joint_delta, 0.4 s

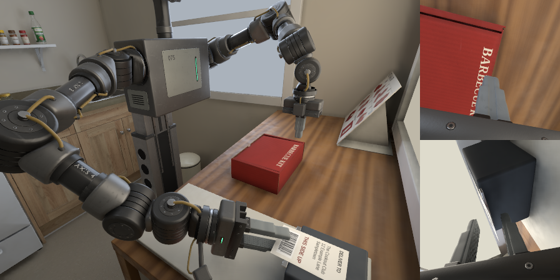R joints 73 62 -115 92 29 -2 -3, 663 -366 92, 86 47 -20, -22 0 -97, 32. L joints 112 -2 -125 75 -60 30 76, 588 46 137, 0 0 -100, 100 -5 0, 0. Torso joints 748. Base. Camera 733 -659 431, -54 73 -42, 81 58 -5

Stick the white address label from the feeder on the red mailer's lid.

R500500500499500501500471 L500500500500500500500501 B500500500
